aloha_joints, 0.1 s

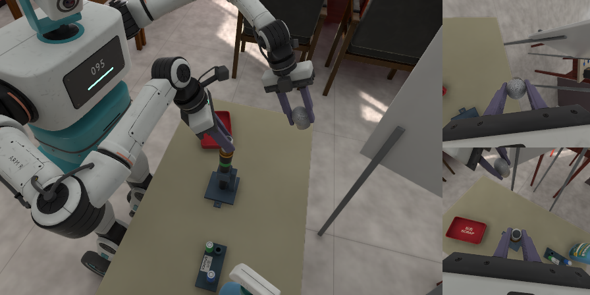R joints 93 20 -75 106 -107 87 54, 490 26 222, 43 26 -87, 52 -85 0, 27. L joints 118 36 -117 85 -88 61 142, 648 215 207, 50 -2 -87, 87 5 50, 47. Torso joints 364. Base. Camera 637 -461 803, -21 61 -76, 92 38 5
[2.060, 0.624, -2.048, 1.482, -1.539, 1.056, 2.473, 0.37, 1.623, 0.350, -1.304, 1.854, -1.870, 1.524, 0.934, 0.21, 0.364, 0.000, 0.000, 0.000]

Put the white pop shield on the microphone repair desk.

[2.062, 0.625, -2.049, 1.484, -1.540, 1.057, 2.474, 0.29, 1.644, 0.345, -1.287, 1.841, -1.846, 1.541, 0.927, 0.16, 0.364, 0.000, 0.000, 0.000]
